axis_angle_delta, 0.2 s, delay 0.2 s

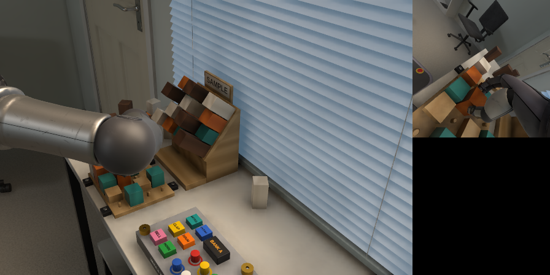R 342 -44 785, -1 2 -100, 3 100 2, 30, tips 12 17 104, 20 60 105, 6 60 105, -8 36 47. Base. Camera 53 -878 1390, 48 71 -51, 83 -56 0

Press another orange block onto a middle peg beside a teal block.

position: 0.0 0.0 1.3; rotation: -0.19 -0.38 0.91 0.2; gripper: 3.8; thumb: 0.0 -0.5 0.0; index: 0.0 0.5 0.0; middle: 0.0 0.5 0.0; ring: 0.0 0.0 0.0
base: 0.0 0.0 0.0
